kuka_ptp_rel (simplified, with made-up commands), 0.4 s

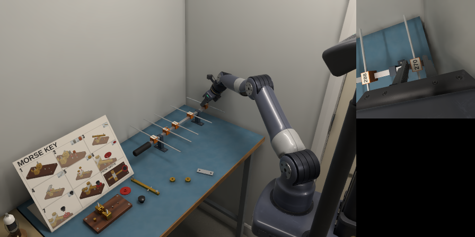R joints 41 67 37 22 49 -42, 670 -442 101, 55 -10 -83, -16 -99 0, 36. Torso joints 517. Base. Camera -30 969 994, 45 -72 -54, -85 -52 -2

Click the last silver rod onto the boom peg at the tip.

PTP_REL {A1 0.12, A2 -2.95, A3 0.92, A4 -0.59, A5 2.01, A6 0.87}
GRIP(76.0)
